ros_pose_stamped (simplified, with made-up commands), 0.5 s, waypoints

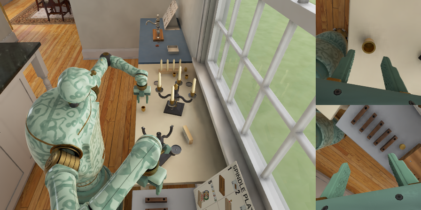R 414 -341 338, 0 0 -100, 83 -56 0, 69. L 382 380 95, -1 0 -100, 100 -10 -1, 47. Base. Camera 426 -672 1023, 4 74 -68, 100 -5 0
right_pose: {position: {x: 0.4144, y: -0.3415, z: 0.3381}, orientation: {x: -0.882, y: -0.471, z: 0.002, w: 0.001}}
right_gripper: {position: 0.0686}
left_pose: {position: {x: 0.3820, y: 0.3802, z: 0.0949}, orientation: {x: -0.741, y: -0.672, z: 0.003, w: 0.001}}
left_gripper: {position: 0.0474}
base: {forward: 0.0000, left: 0.0000, turn_left: 0.000}

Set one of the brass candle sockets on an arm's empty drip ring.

right_pose: {position: {x: 0.4143, y: -0.3416, z: 0.3381}, orientation: {x: -0.882, y: -0.471, z: 0.002, w: 0.001}}
left_pose: {position: {x: 0.3818, y: 0.3807, z: 0.0294}, orientation: {x: -0.739, y: -0.673, z: 0.003, w: 0.001}}
base: {forward: 0.0000, left: -0.0001, turn_left: 0.000}
